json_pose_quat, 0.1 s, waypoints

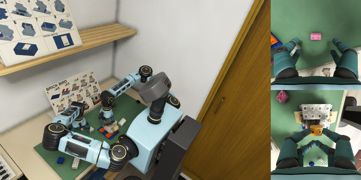R 385 -19 116, -2 1 -100, -100 0 2, 25, tips 18 -19 130, 19 22 131, -19 3 128, -19 -6 128. L 484 123 60, 0 0 -100, 41 91 0, 86, tips 18 50 131, 19 -51 131, -19 -51 131, -19 51 131. Base. Camera -180 582 1027, 43 -68 -59, -78 -61 14
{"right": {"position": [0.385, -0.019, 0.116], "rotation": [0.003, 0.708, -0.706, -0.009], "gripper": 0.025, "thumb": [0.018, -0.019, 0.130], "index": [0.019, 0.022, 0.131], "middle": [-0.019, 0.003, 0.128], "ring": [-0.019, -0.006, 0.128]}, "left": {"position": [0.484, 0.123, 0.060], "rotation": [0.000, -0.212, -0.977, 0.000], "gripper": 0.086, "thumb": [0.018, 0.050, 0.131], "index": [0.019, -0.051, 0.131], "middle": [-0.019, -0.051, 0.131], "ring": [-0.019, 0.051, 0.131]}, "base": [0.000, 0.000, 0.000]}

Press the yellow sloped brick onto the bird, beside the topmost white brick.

{"right": {"position": [0.386, -0.019, 0.104], "rotation": [0.002, 0.708, -0.706, -0.012], "gripper": 0.010, "thumb": [0.018, 0.004, 0.120], "index": [0.019, -0.016, 0.109], "middle": [-0.019, -0.025, 0.107], "ring": [-0.019, 0.021, 0.108]}, "left": {"rotation": [0.002, -0.207, -0.978, 0.003], "gripper": 0.041, "thumb": [0.019, 0.028, 0.111], "index": [0.019, -0.028, 0.113], "middle": [-0.019, -0.028, 0.112], "ring": [-0.019, 0.028, 0.112]}, "base": [0.000, 0.000, 0.001]}
